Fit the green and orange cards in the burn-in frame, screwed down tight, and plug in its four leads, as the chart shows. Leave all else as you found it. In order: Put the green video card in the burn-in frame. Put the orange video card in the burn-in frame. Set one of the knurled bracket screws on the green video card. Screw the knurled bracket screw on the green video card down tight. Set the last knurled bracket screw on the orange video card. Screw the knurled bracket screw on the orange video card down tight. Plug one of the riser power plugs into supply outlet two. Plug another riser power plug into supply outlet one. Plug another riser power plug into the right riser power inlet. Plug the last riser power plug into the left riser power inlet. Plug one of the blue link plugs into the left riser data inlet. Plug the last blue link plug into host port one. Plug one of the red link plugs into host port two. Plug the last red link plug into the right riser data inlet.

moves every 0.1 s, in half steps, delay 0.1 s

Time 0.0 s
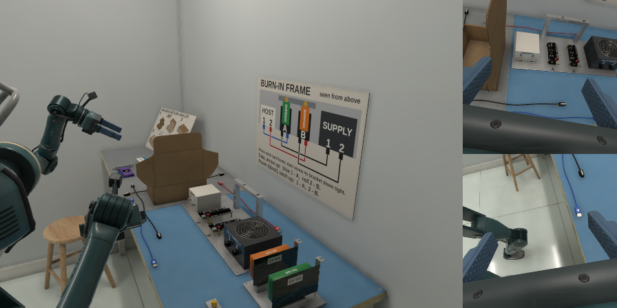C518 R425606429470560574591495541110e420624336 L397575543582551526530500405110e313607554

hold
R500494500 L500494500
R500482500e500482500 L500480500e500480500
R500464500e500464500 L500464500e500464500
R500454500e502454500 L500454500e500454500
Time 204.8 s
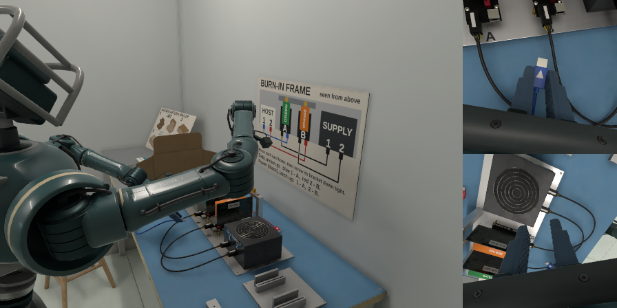C518 R507597478500600500451500413026e499561406 L451650520565576508513500401015e346587529

L515504543500462500500
L517508542500464500500
L524522540500472500500e536516494
L530532535500480500500e541518491
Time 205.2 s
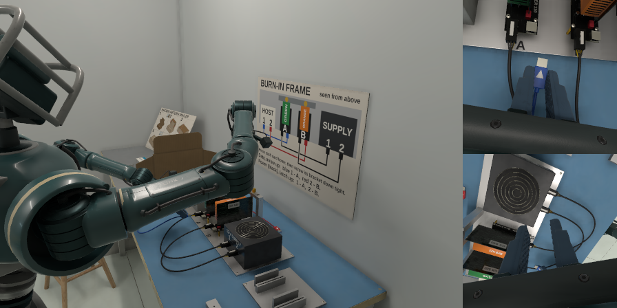C518 R507597478500600500451500413026e499561406 L455651529561576525538500408015e352591528

L527532523500488500500e533518492
L519524512
L508512503
L502504500
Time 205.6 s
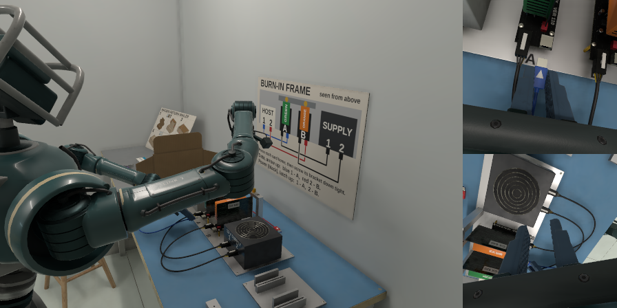C518 R507597478500600500451500413026e499561406 L460657534558576530545500411015e357594527

hold
L500500500
L502500500
L508500503502500500500
L517500506504500500500
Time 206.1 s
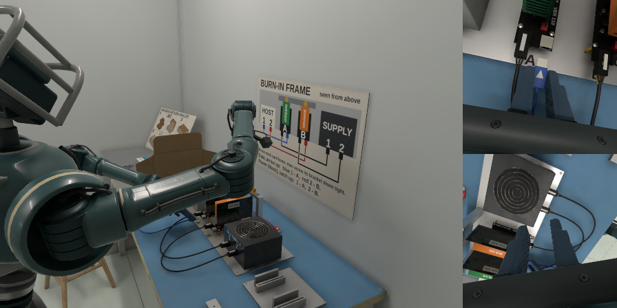C518 R507597478500600500451500413026e499561406 L461658534559575530545500411015e358594527

L515502506
L511500505
L511500505
L513500507
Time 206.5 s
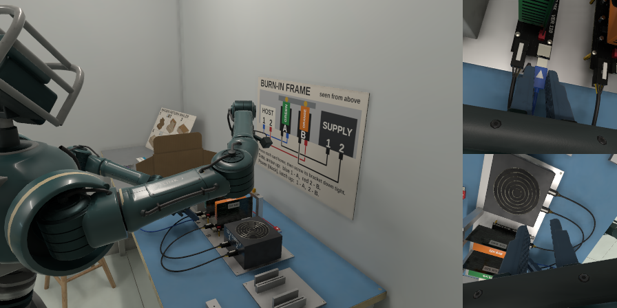C518 R507597478500600500451500413026e499561406 L463658535559575531545501411015e361595526

L513500507
L517500508
L515500506
hold
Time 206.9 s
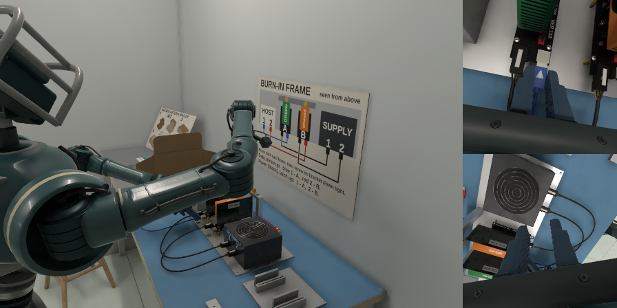C518 R506596478500600500451500413026e499561406 L465658536558575531545502411015e362595526

hold
L513502507
L519502508
L521502510
L519502510
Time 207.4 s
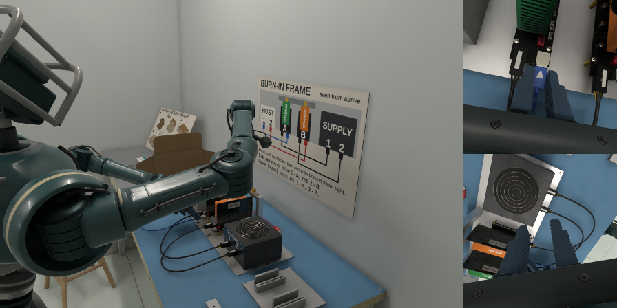C518 R506596478500600500451500413026e499561406 L466658537558576531545502411015e363595526

hold
L515502506
L506502501
L498500498
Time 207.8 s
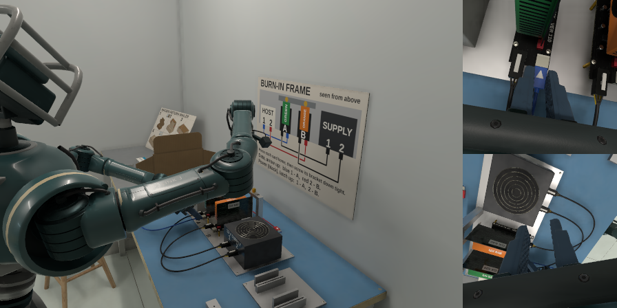C518 R506596478500600500451500413026e499561406 L466658537558576531545502411015e363595526

L496500496
hold
hold
hold
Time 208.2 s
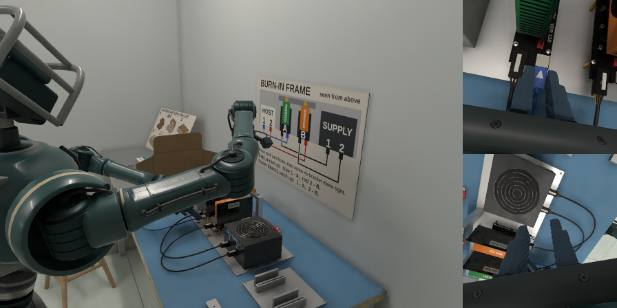C518 R507597478500600500451500413026e499561406 L466658537559575531545502411015e362595526

L498500496498500500510
L498500496498500500504
L496498498
L492492499
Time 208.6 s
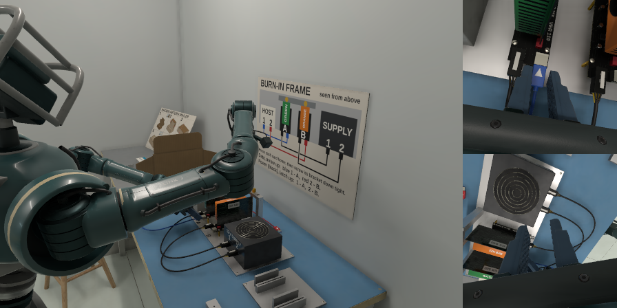C518 R507597478500600500451500413026e499561406 L465658536559575530545501411019e362595526

L485482494
L470466485e471478511
L453454479502500500500e455474513
L436464471e441480510
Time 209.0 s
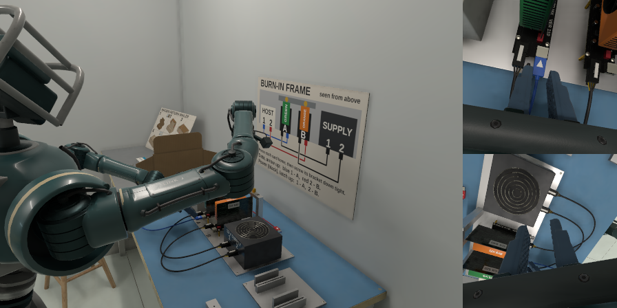C518 R507597478500600500451500413026e499561406 L459651533559575531545501411019e356591528

L426482464e430488508
L434494469
L451500477
L474502487
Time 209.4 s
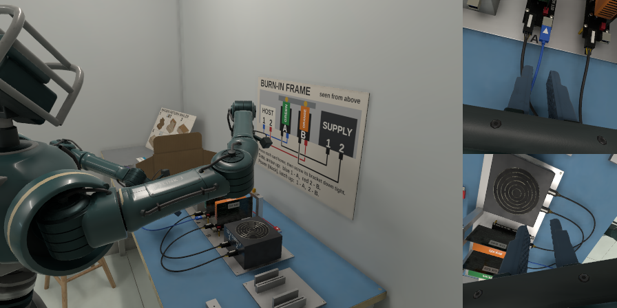C518 R507597478500600500451500413026e499561406 L445648526559575531545501411019e343590529

hold
hold
hold
B504502500
B516505500
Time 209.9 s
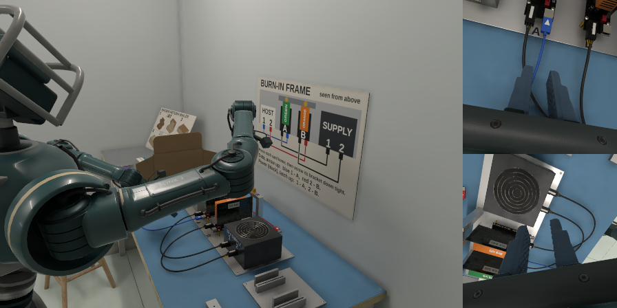C518 R507597478500600500451500413026e499561407 L444649526559575531545501411019e343590529

B529508500
B535510499
B531509499
B516505500
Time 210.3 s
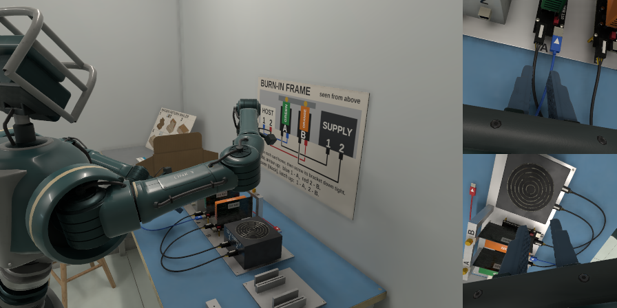C518 R513597490500600500451500413026e505561419 L451649537559575531545501411019e349590541

hold
hold
hold
hold
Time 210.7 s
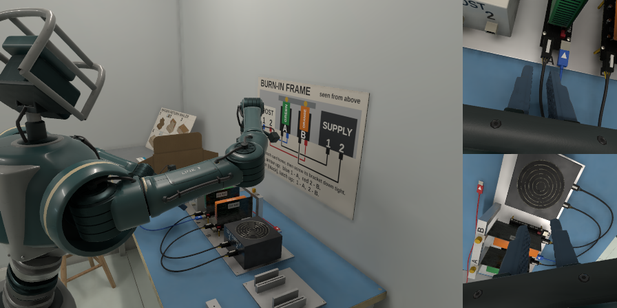C518 R513596491500600500451500413026e505561419 L451648539559575531545501411019e350590542

hold
hold
hold
hold
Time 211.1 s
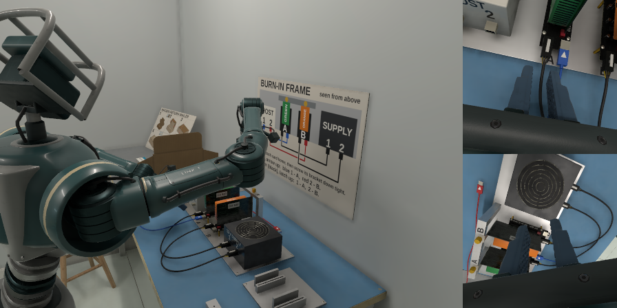C518 R513597491500600500451500413026e505561419 L451649539559575531545501411019e350590542

L478500502498492502517
L450498503496484504500
L422496506493476507500
L402498509491468509500
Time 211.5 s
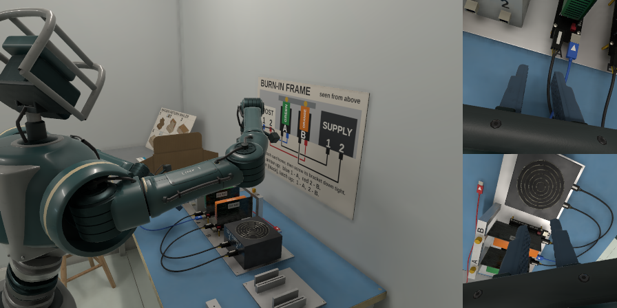C518 R514597492500600500451500413026e505561419 L442648540553577535554500416036e343589542

L392498510491464511500
L392498510491466511500e434478487
L393498512489466511500e434474483
L393498514489464511500e433476479
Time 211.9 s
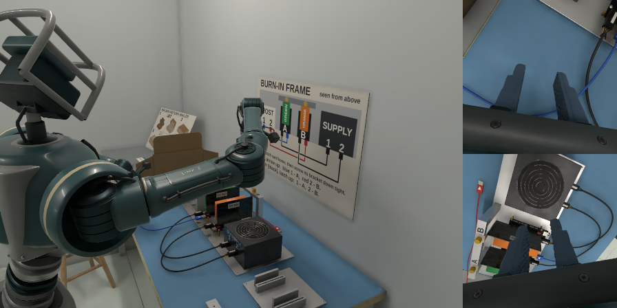C518 R514597492500600500451500413026e505561419 L418647542537584541574499433036e328585539

L398498521489464511500e431478475
L403500533489464509500e435472473
L408502546487464507500e438470470
L414502556487464505500
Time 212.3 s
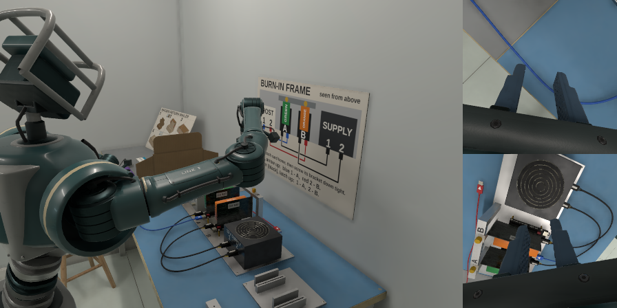C518 R514597492500600500451500413026e505561419 L396647548520589541590499456036e313579533

L418502561486466504500
L418502563486466504500
L419502565486464504500
L421502565486464504500
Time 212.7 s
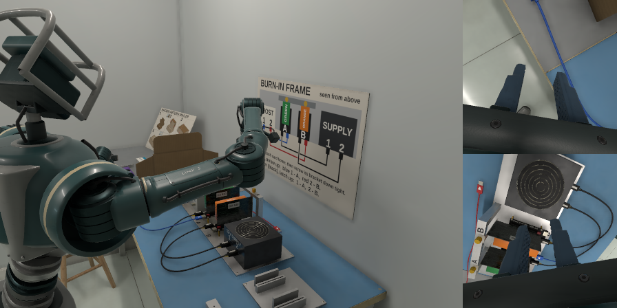C518 R513597492500600500451500413026e505561419 L378647562508593535598498481036e304576526

L429502564486466504500
L442504563486466504500
L472506561486466504500
L506510558486466502500
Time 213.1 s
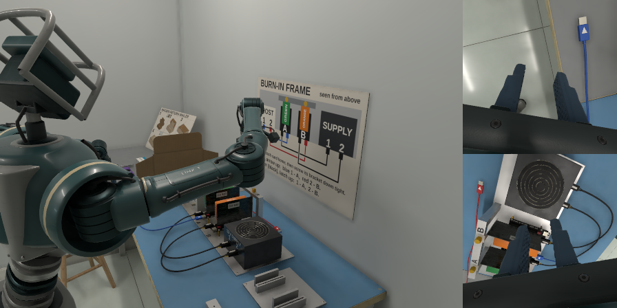C518 R513597492500600500451500413026e505561419 L366648575499597526600499508036e304575526

L540514556486464500500
L564518553488464497500
L574526550488466497500
L569534543490470497500e591522538
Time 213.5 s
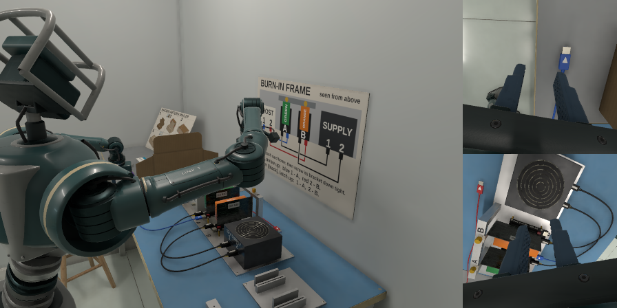C518 R514597492500600500451500413026e505561419 L377652587495599514594500534036e322581537

L545538527494482499500
L519532512
L502520502
L500506500502500498500
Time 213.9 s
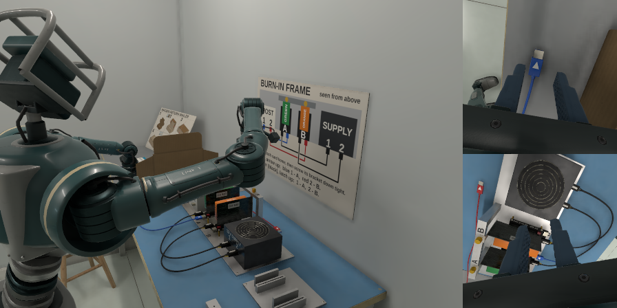C518 R513597492500600500451500413026e505561419 L384659591495599511591500541036e331584540

hold
L500500500500500500500
hold
L498504500500500500491
L494520497
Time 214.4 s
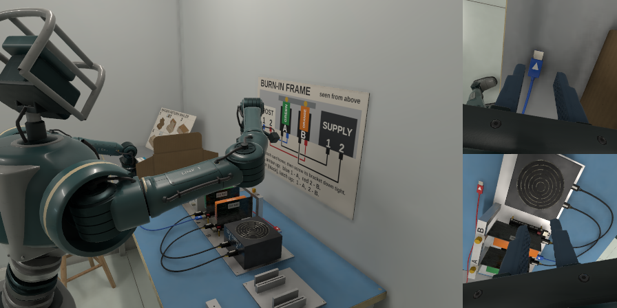C518 R514597492500600500451500413026e505561419 L384659591495599511591500541035e330584540

L491536495
L494536497
L498526498
L500514500
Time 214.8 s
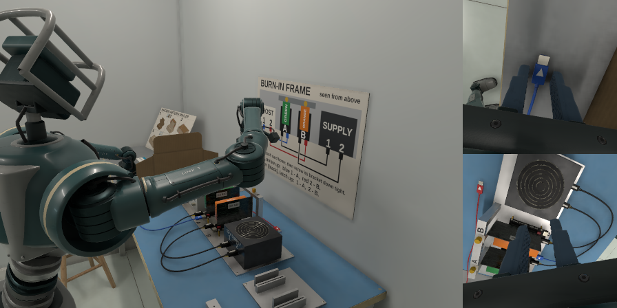C518 R513597492500600500451500413026e505561419 L382666590495599511591500541027e331586539

hold
hold
L500500500500500500473
hold
hold
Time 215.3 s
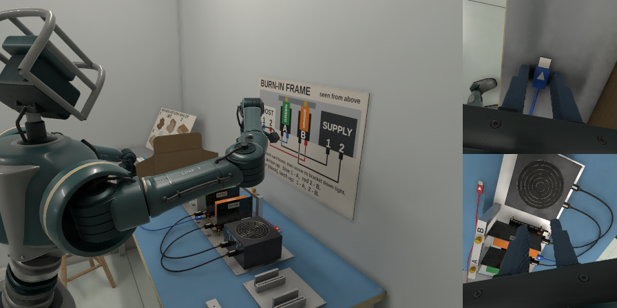C518 R514597492500600500451500413026e505561419 L382666590495599511591500541022e331587539

hold
hold
hold
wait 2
L496484498
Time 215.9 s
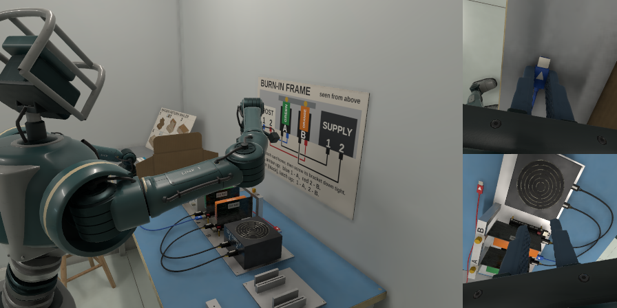C518 R514597492500600500451500413026e505561419 L382666590495599511591500541015e331587539

L489468493500502500500
L479460472500508500500
L474462446498514500500
L476470424498522500500
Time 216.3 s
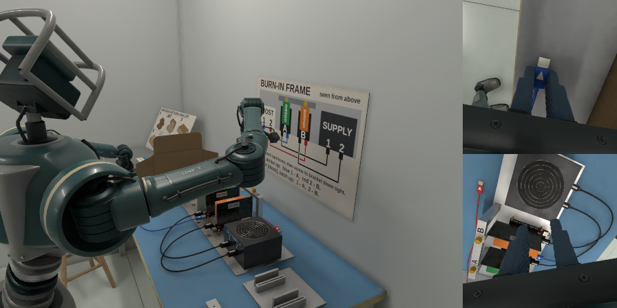C518 R514597492500600500451500413026e505561419 L378659584496599512593500536015e322583537

L484480411496528498500
L502486411496532500500
L519488413498534500500
L532488420500536500500
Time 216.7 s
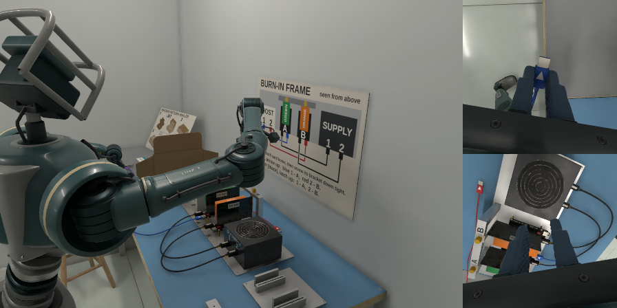C518 R513597492500600500451500413026e505561419 L379655565499599511599500514015e313580533

L538488425500536500500
L541488429498536500500
L543490431498536500500
L542490445500536500500e522498514
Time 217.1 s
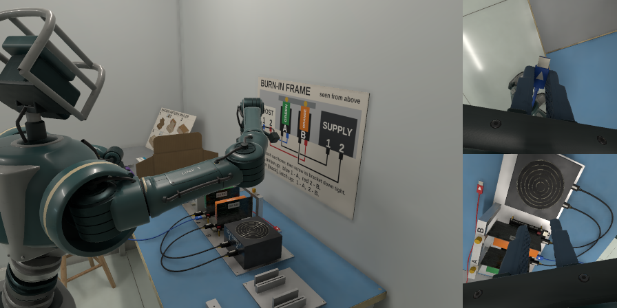C518 R514597492500600500451500413026e505561419 L388653549501599511599500486015e315581534

L544492461500536500500
L546494477498536500500
L545496489498536498500
L546496501500536498500
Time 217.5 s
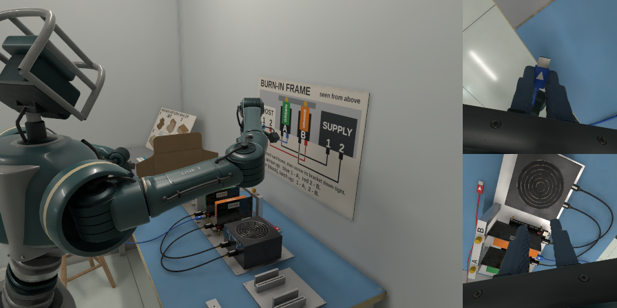C518 R514597492500600500451500413026e505561419 L399651544505599509590500457015e323581537

L547496507500536500500
L548496513500536500500
L550498517500536498500
L555500522502536498500
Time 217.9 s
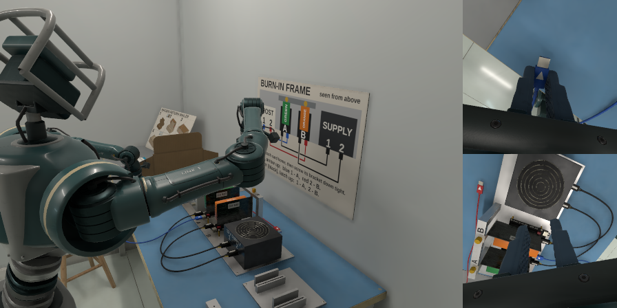C518 R514597492500600500451500413026e505561419 L408651546507600507577500436015e332583540

L562502532502534500500
L569506545500532500500
L577510556500532498500
L579514562500530498500
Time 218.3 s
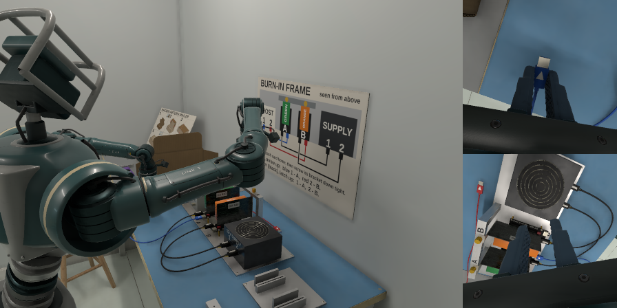C518 R514597492500600500451500413026e505561419 L423652556508599505558500419015e346585543

L579516564502524498500
L571522559502518500500
L560528548502512500500
L540526532502506498500
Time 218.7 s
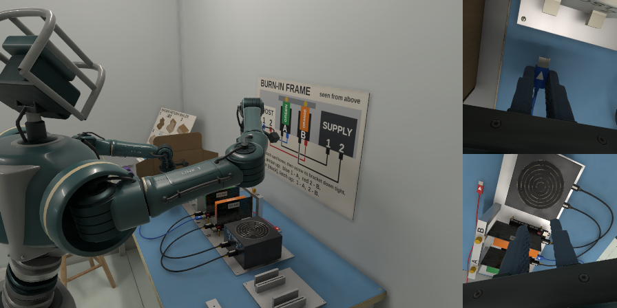C518 R514597492500600500451500413026e505561419 L438657568509600504546500411015e364588542

L524520519
L509510509
L502504502
hold
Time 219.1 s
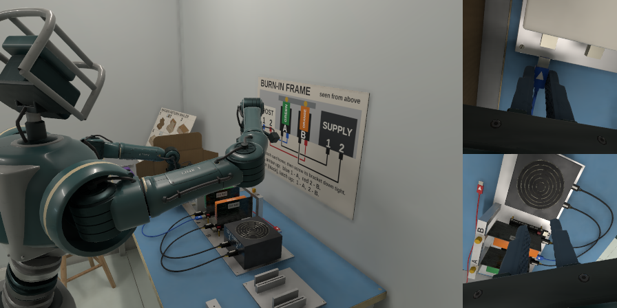C518 R514597492500600500451500413026e505561419 L441659571510599505545500411015e368590541

hold
L504498504
L511494507
L511494507
L511498505
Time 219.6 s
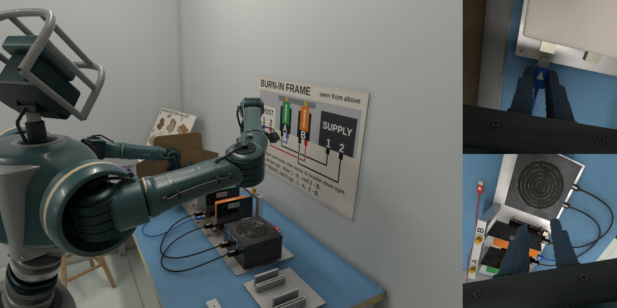C518 R514597492500600500451500413026e505561419 L443658572510599505545500411015e370590540

L511500505502500498500
L513500507
L513500507
L517500510
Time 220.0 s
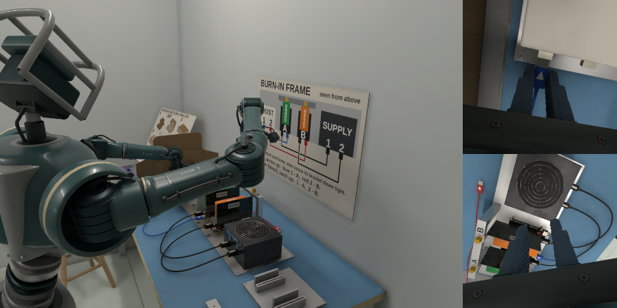C518 R513596491500600500451500413026e505561419 L444658572509599505545500411015e372590540

hold
hold
hold
L507502505
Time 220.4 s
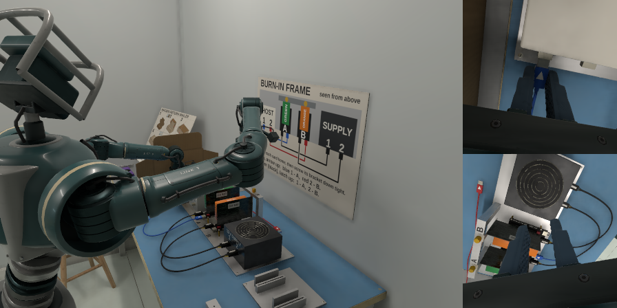C518 R513596491500600500451500413026e505561419 L444658572508600504545500411015e373590540

L498502500
L489502495
L485502492
L489500495
